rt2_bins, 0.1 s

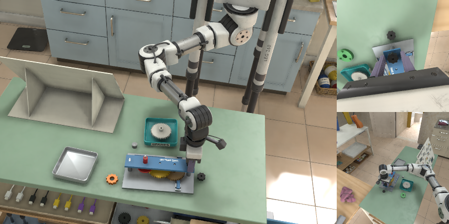R 759 -65 941, 0 -1 -100, 99 17 0, 42. Base. Camera 1568 -28 2008, -69 -11 -72, -21 98 6

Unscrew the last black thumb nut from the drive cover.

0 128 128 128 129 127 92 250 128 128 128
